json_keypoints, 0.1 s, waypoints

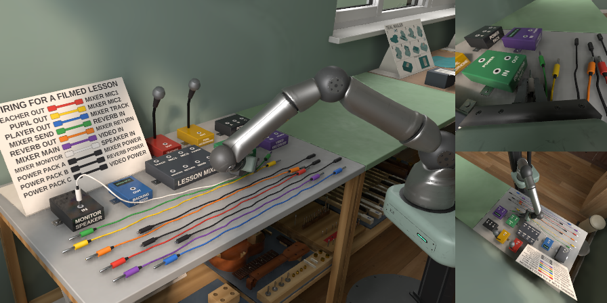R 512 -293 14, -61 -65 -45, -73 69 0, 13. Base. Camera 994 938 687, -28 -86 -43, -95 30 3
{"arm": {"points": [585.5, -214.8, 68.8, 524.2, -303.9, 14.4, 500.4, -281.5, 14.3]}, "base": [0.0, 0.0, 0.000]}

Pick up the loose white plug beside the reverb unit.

{"arm": {"points": [586.1, -216.2, 67.3, 520.3, -301.1, 12.8, 505.7, -287.4, 12.8]}, "base": [0.0, -0.1, -0.001]}
